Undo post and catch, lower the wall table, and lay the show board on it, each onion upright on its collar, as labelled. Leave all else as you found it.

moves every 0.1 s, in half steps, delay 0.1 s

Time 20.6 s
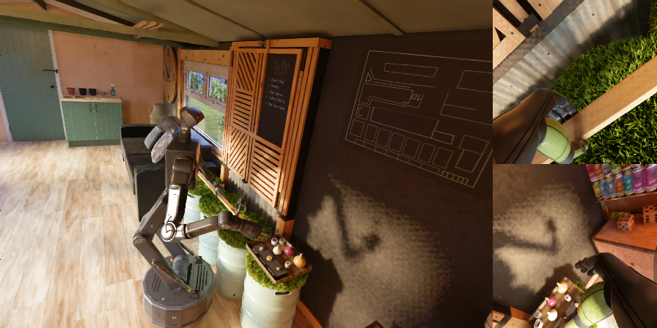C522 R536685513539548579585514450096t515488623i521606624m504606625r487607622l472604602e432698503 L470785766500600499413499450033t515479624i521431625m504431625r488431621l473431609e414678726

L500500500
L500502498
L500504500
L500504502r500505499l500502500
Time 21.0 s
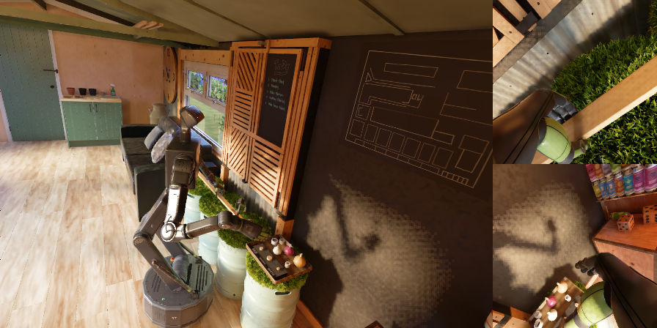C522 R536685513539548579585514450096t515488623i521606624m504606625r487607622l472604602e432698503 L470786766500600499413499450033t515479624i521431625m504431625r488431621l472431609e415679725

L500504500
L500506500
L500506500
L498494498
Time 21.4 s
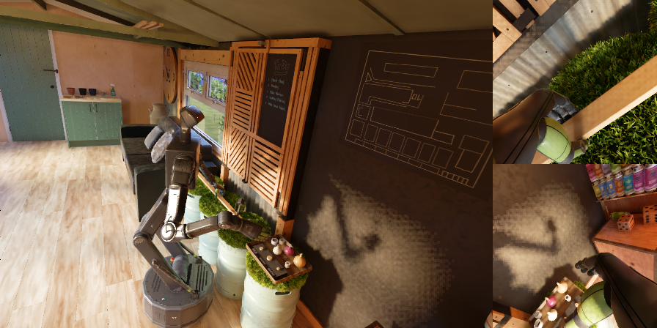C522 R536685513539548579585514450096t515488623i521606624m504606625r487607622l472604602e432698503 L471788767500600499413500450033t515480624i521431625m504431625r488431621l472432609e416681724

L498494498
hold
hold
hold
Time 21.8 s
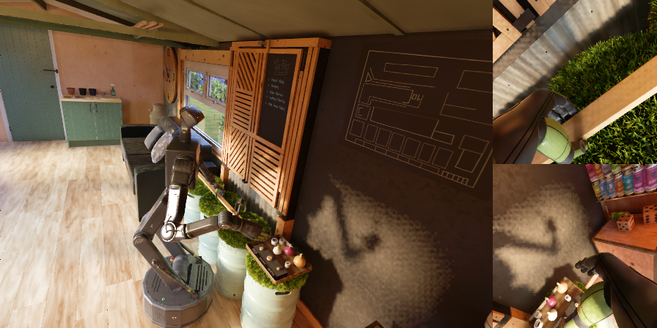C522 R536685513539548579585514450096t515488623i521606624m504606625r487607622l472604602e432698503 L470788767500600499413500450033t515479624i521431625m504431625r488431621l472432609e416681724

hold
L500498500t503460485i499520494m501509497l501502500
Lt502466489i499510497m501508497r500504499
Lt499495502i499483499m501489500r500495501l500497500
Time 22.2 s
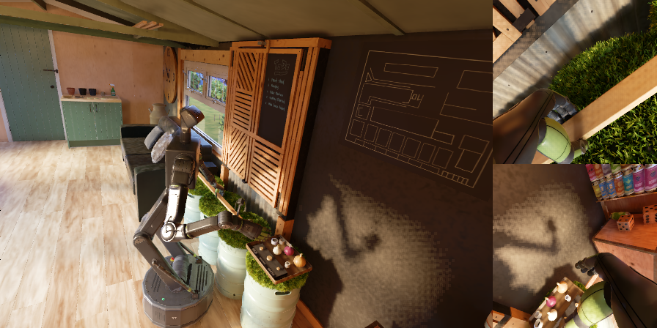C522 R536685513539548579585514450096t515488623i521606624m504606625r487607622l472604602e432698503 L470788767500600499413500450033t515479624i521431625m504431625r488431621l473432609e416681724

Lt500531499i500459493m500462495r499475499l497484499
Lt500552488i501448486m500446487r499456493l494462490
Lt500553482i500461486m499452483r500450485l495454480
Lt500531483r501467487l499462477
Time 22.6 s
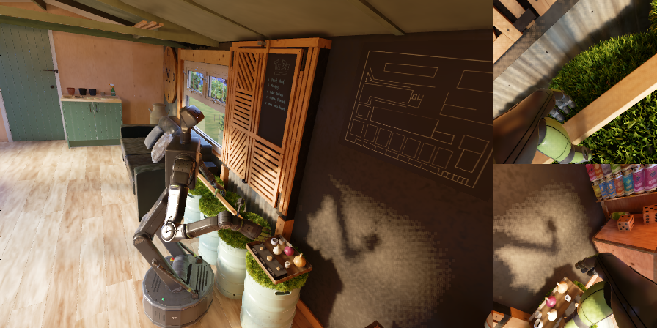C522 R536685513539548579585514450096t515488623i521606624m504606625r487607622l472604602e432698503 L471788767500600499413500450096t515516621i521385617m505387618r487397619l468404605e416681724

Lt500512490i500490493m500491494r501484491
Lt500504495m500497498r500492494l502492491
Lr500495496
Rt500497499i500504498m500502499
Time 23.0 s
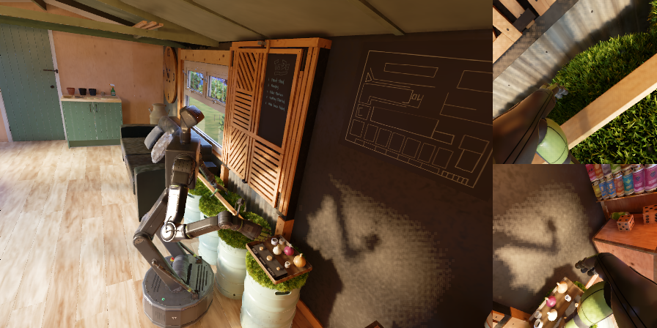C522 R536685513539548579585514450096t515488623i521606624m504606625r487607622l472604602e432698503 L471788767500600499413500450096t515536607i521371608m504370608r487371606l469376584e416681724

Rt499489495i500513494m500508496r500505498l500502499
Rt499482490i500518489m500513492r500509495l499507495
Rt502480485i500521484m500519486r500518488l498515488
Rt502486488i500514487m500513489r500519486l498516485
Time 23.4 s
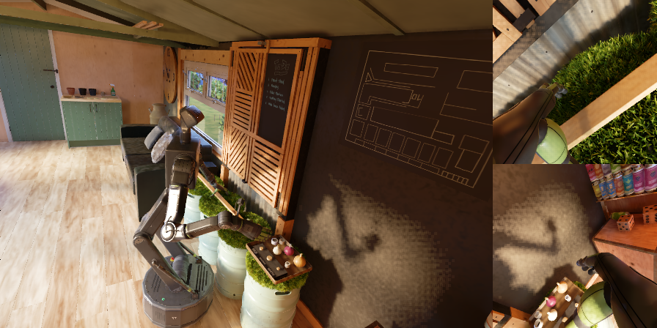C522 R536685513539548579585514450096t514474616i521619618m504616620r487613618l471608600e432698503 L470788767500600499413499450096t515536606i521370607m504370608r487370605l469375583e416681724

Rt500493492m500511491
Rr500507493
Rt499499499l500504496
Rl499504496 L500496498
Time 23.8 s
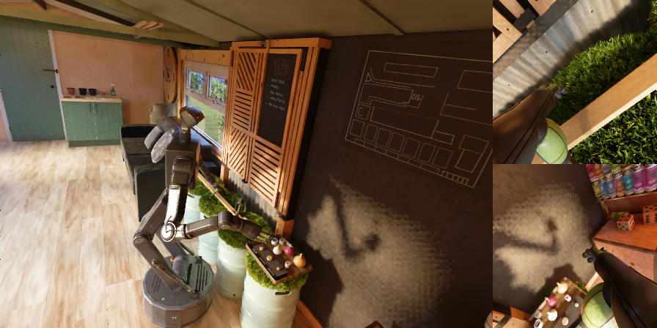C522 R536685513539548579585514450096t515464606i521629607m504630609r487630605l470620589e432698503 L470788767500600499413499450096t515536606i521370607m504370608r487370605l469375583e416681724

R498494502502498500500l499504495 L500484498
R495488507506496499500 L498470500
R489476514513492498500 L498446502
R486466522516488499500 L503426496502502500500
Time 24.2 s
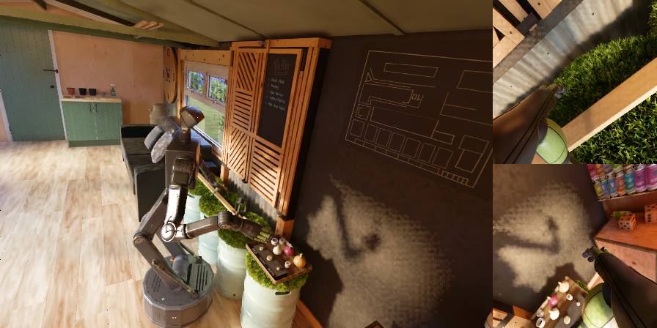C522 R535683515536544582587516453096t515464606i521630607m504630608r487631604l470623586e432698502 L470781767500600499413500450096t515536606i521370607m504370608r487370605l469375583e412674728

R483454530523482498500 L517422474503510496500
R480444535529478499500 L535432449505520493500
R477438539533478499500 L558446423508530491500
R474434542535476498500 L573458403510536490500
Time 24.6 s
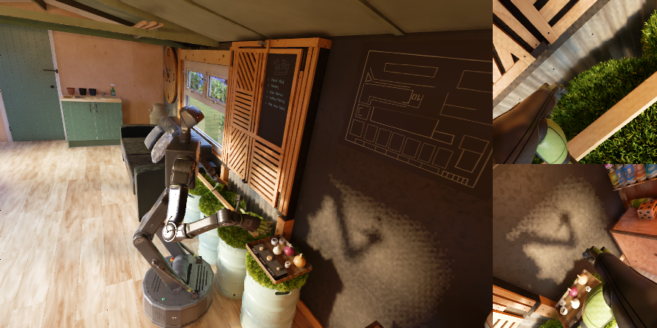C522 R531672522525529592592522468096t515464606i521630607m504630608r487631604l470623586e435697501 L476768759503600503409504460096t515536606i521370607m504370608r487370604l469375583e405665731

R476434547535474496500e526508513 L579464394512540488500
R476434547535474498500e528510515 L581464394513540486500
R476434547533476498500 L581462394511540486500
R474434546533476498500 L578458398513540486500
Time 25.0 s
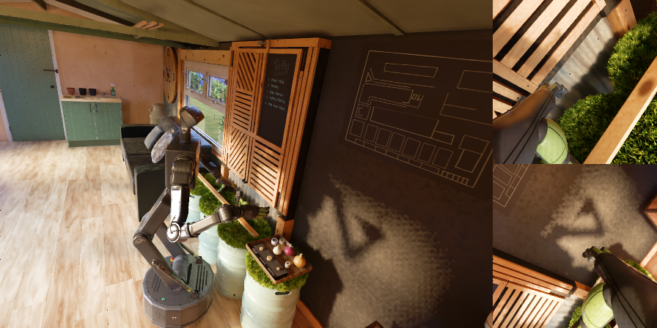C522 R525657533508503600596526492096t515464606i521630607m504630608r487631604l470623586e441698504 L494761736514599510402515489096t515536606i521370607m504370608r487370604l469375583e407668730

R474434544535474498500 L575450405517538485500
R477434541535474498500 L572440411519536483500
R480436535535476498500 L568428420524534480500e532498505
R480436531535476500500 L567418430528532478500e532496505
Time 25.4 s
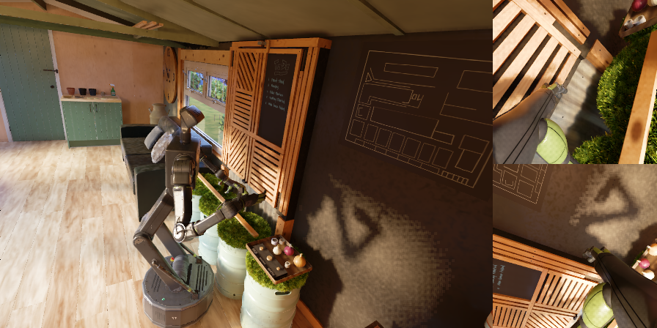C522 R519642542489478597596523517096t515464606i521630607m504630608r487631604l470623586e447700509 L511749716528594518405524520096t515536606i521370607m504370608r487370604l469375583e414669731

R481436525535476500500 L563406440531530475500e528494505
R482436521535476500500 L560398445535528474500
R485436516532476501500 L559394449537528472500
R486436510532474503500 L559390453538528470500
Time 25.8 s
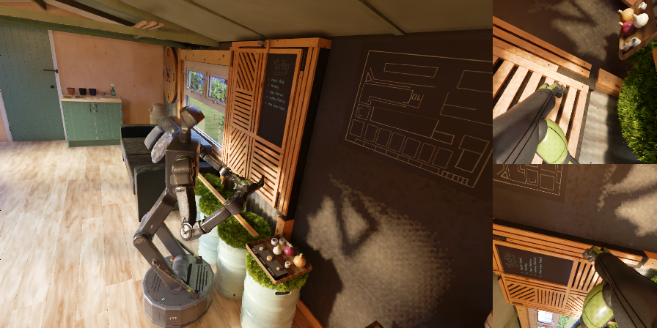C522 R515627548472454584591516539096t515464606i521630607m504630608r487631604l470623586e455701514 L526728704550581532418532548096t515536606i521370607m504370608r487370604l469375583e420667732

R487436504534474504500 L554388458538524470500
R487438502534476504500 L549388462539520472500
R490436498534476504500 L542384469539516472500
R490436496534474504500 L535380476542512471500
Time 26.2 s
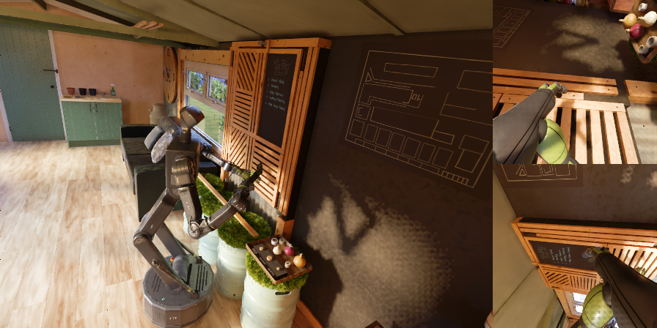C522 R512613548459434563581506559096t515464606i521630607m504630608r487631604l470623586e464701520 L539703695570557543435529570096t515536606i521370607m504370608r487370604l469375583e428665733

R494436499532476503500 L527378482544508471500
R497434504532476505500 L520376489544502471500
R505432507531476507500 L513372498544498469500
R512430510531478509500 L508370501544496467500
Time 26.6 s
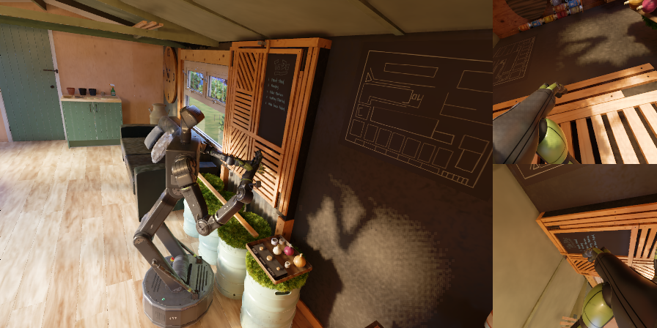C522 R511598547452420536568492573096t515464606i521630607m504630608r487631604l470623586e473698528 L545675692581525553442517580096t515536606i521370607m504370608r487370604l469375583e433661734

R520428516530478513500 L508370503544494467500
R527426519530478513500 L507370505544492469500
R535422522528478515500e551466531 L505370505546492469500
R540422525528480517500e548460514 L503372507546490469500
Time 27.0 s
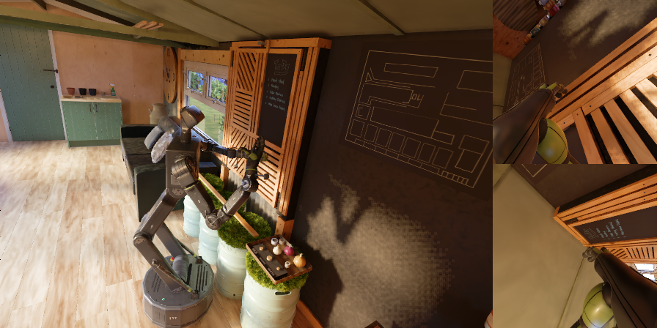C522 R517582550456411509556480580096t515464606i521630607m504630608r487631604l470623586e484692537 L546645694579486560440503580096t515536606i521370607m504370608r487370604l469375583e438658734

R544422530525482519500e547454508 L495372507544488471500
R543422536523482518500e549450521 L488372510542484471500
R536422541521486518500 L478374512539480472500
R531422546517490517500 L471376513537476472500
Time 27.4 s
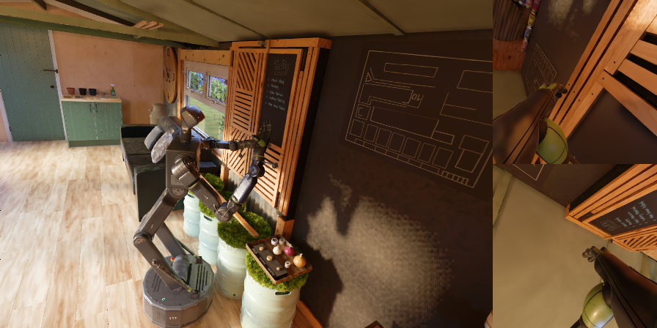C522 R528564556468406485548471583096t515464606i521630607m504630608r487631604l470623586e495682542 L544616696566451557431491572096t515536606i521370607m504370608r487370604l469375583e442652735

R524422551513492517500 L463376516535472474500
R517424554511494516500 L457378517533468473500e516470503
R508424558508498514500 L453376516533468473500
R504426562506502513500 L450376518533466473500
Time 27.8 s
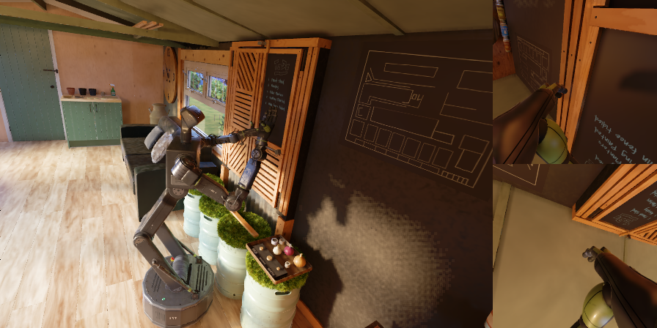C522 R534547568480406474547467582096t515464606i521630607m504630608r487631604l470623586e504668550 L535588700542426553415490552096t515536606i521370607m504370608r487370604l469375583e446646735

R501428565504504513500 L450378520533466475500
R498428569500506512500 L450378522532466477500
R494428568500508512500 L448378521530464479500
R490430561500510512500 L443380523528462480500
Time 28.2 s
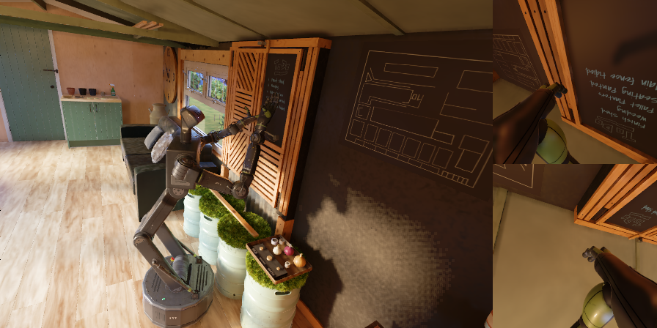C522 R535531583487405472553469579096t515464606i521630607m504630608r487631604l470623586e509651556 L523561705514410541403496526096t515536606i521370607m504370608r487370604l469375583e449639735

R485432552500516510500 L439382526525460482500
R479434541499522508500 L434384527523458486500
R470438531497528506500 L432386529518456487500
R466440521497534506500e497416491 L430386531516454489500
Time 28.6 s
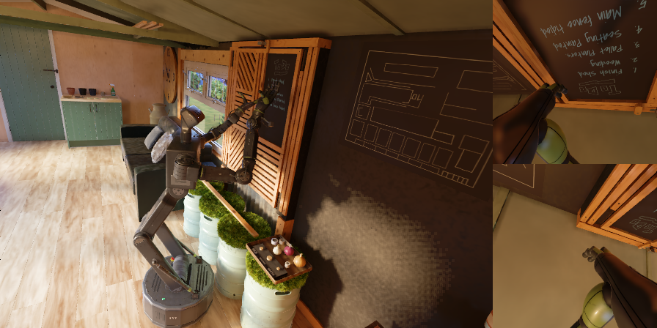C522 R532517595490404473565473571096t515464606i521630607m504630608r487631604l470623586e511632558 L508535711493404525400506495096t515536606i521370607m504370608r487370604l469375583e451631734

R466446506495538505500e494414477 L428386530516454491500
R471452489495540503500e490420466 L426388532515454493500
R480460472495542505500e489438470 L425390534513456496500
R485466459495542505500e489454468 L425390538511456498500
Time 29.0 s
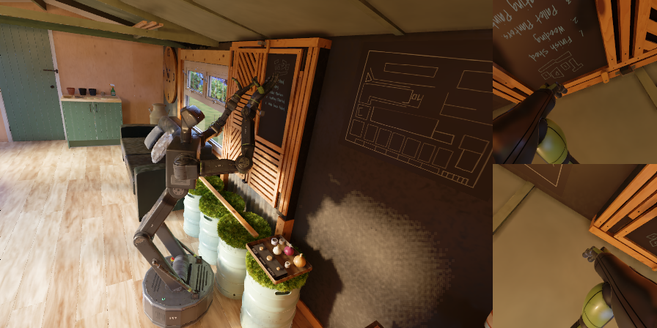C522 R526506596486403479584477549096t515464606i521630607m504630608r487631604l470623586e509616552 L492511719481402510409514462096t515536606i521370607m504370608r487370604l469375583e452620732

R493474446495540507500 L422392539510458502500
R499478433495538507500 L422394539507460505500
R501482433495536505500e493488460 L422398539507462507500
R500486441495530505500e495494473 L429406535505464507500
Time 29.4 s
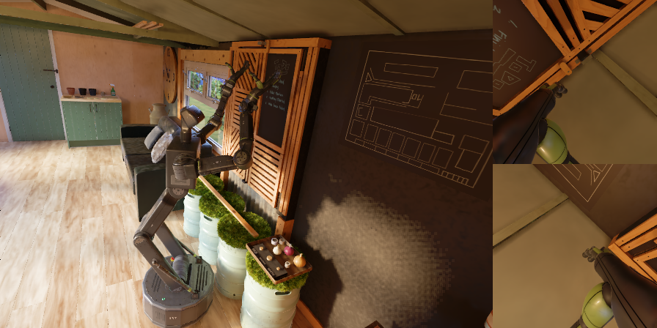C522 R525500584486402488596483522096t515464606i521630607m504630608r487631604l470623586e507610543 L475488728481402499424515437096t515536606i521370607m504370608r487370604l469375583e450606729

R499490461497520504500e495494481 L447430527503472505500
R498492475500512502500e496494487 L467456517501484504500
R500496490500506502500 L485478507502492502500
hold
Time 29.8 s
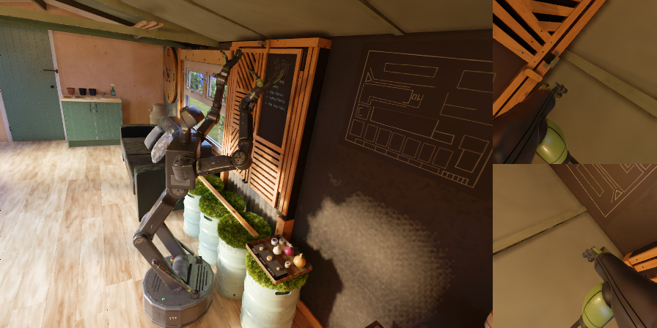C522 R525499577487401492599486509096t515464606i521630607m504630608r487631604l470623586e506609539 L465475734486401494436514425096t515536606i521370607m504370608r487370604l469375583e447598726

R499500496
hold
hold
hold
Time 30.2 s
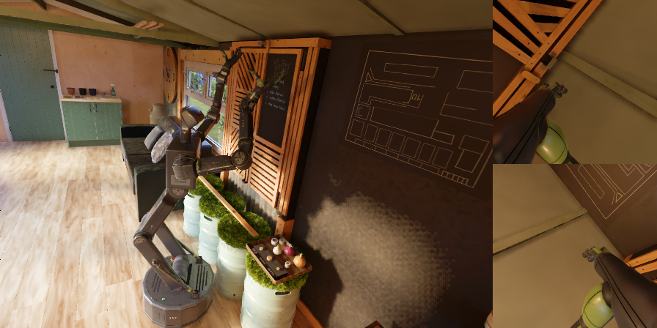C522 R526499577487401492599487508096t515464606i521630607m504630608r487631604l470623586e506609539 L465475734486401493436514424096t515536606i521370607m504370608r487370604l469375583e447598726

R495496495 L495498495
R493496495 L493498495
hold
R495498493
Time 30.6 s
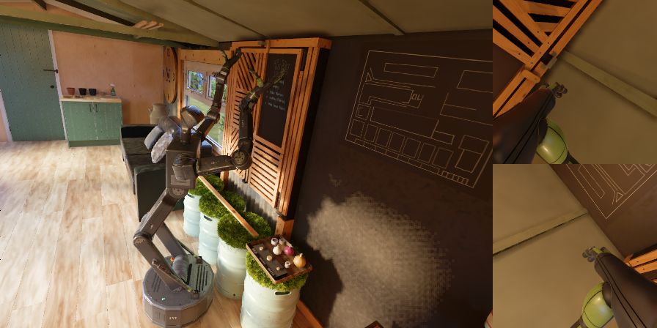C522 R525499577487401492599487509096t515464606i521630607m504630608r487631604l470623586e506608539 L465475734486401493436514424096t515536606i521370607m504370608r487370604l469375583e447598726

hold
R497498495
hold
B499504496
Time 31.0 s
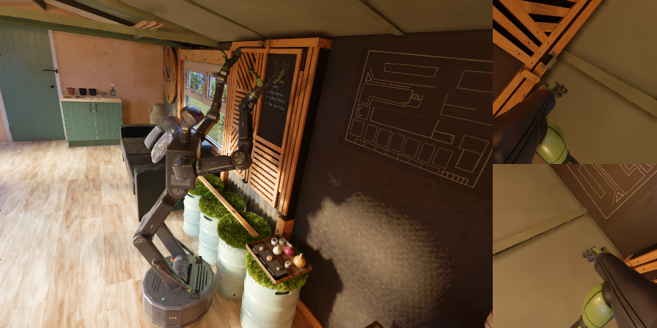C522 R525499576487401492599487508096t515464606i521630607m504630608r487631604l470623586e506608539 L465475734486401493436514424096t515536606i521370607m504370608r487370604l469375583e447598726

B496512488
B492523477
L490500509 B489534467
B487543459
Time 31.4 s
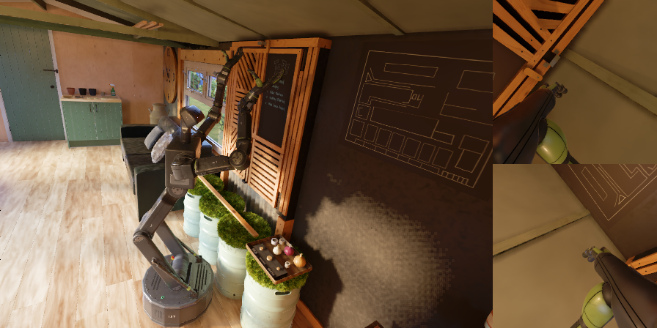C522 R522499575487401492599487504096t515464606i521630607m504630608r487631604l470623586e498608542 L469475735486401493432515428096t515536606i521370607m504370608r487370604l469375583e451598732

L491502517498500500500 B485549454
B484552450
B484553449
B485551450
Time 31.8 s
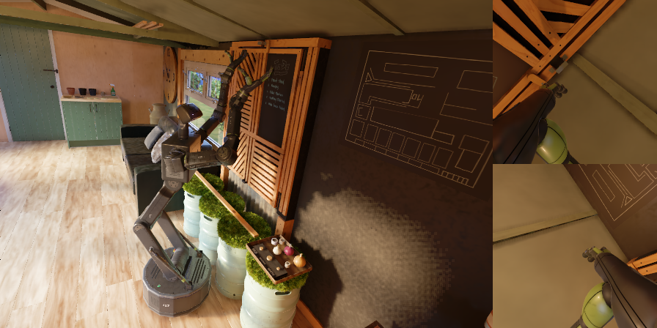C522 R507498585486401494598486489096t515464606i521630607m504630608r487631604l470623586e480608553 L478475751485401497423514438096t515536606i521370607m504370608r487370604l469375583e462598748

B486547454
B488540460
B490532469
B493522479
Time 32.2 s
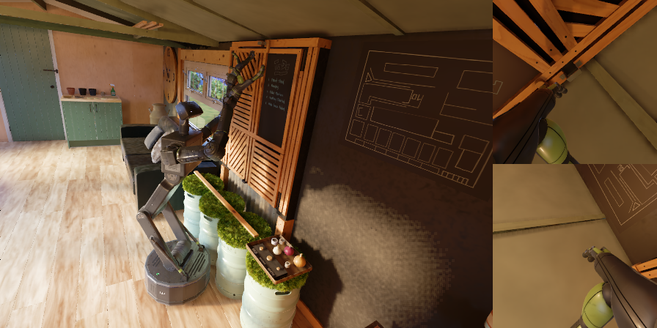C522 R497498593485401497596486475096t515464606i521630607m504630608r487631604l470623586e466609563 L492475762485401499415514450096t515536606i521370607m504370608r487370604l469375583e473597759

B497511489
hold
hold
hold
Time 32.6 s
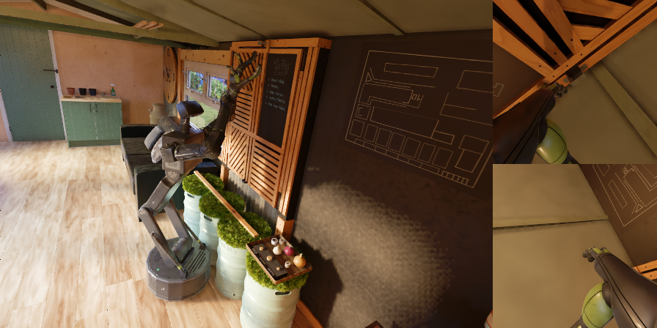C522 R495498593485401496595487474096t515464606i521630607m504630608r487631604l470623586e464609564 L494475762484401499414514451096t515536606i521370607m504370608r487370604l469375583e475597760

hold
hold
hold
hold
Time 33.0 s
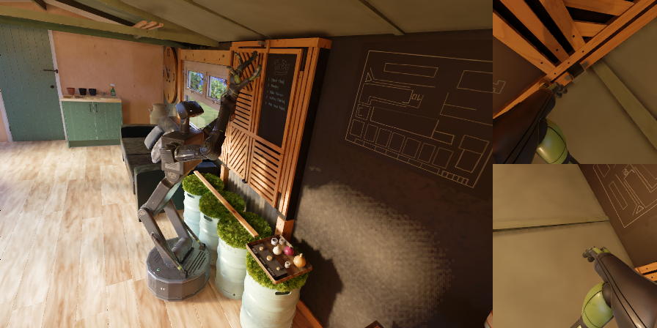C522 R496498594485401497595486474096t515464606i521630607m504630608r487631604l470623586e464608565 L493475762485401499414514451096t515536606i521370607m504370608r487370604l469375583e474598761

hold
hold
L497496495
R496498499 L501494504
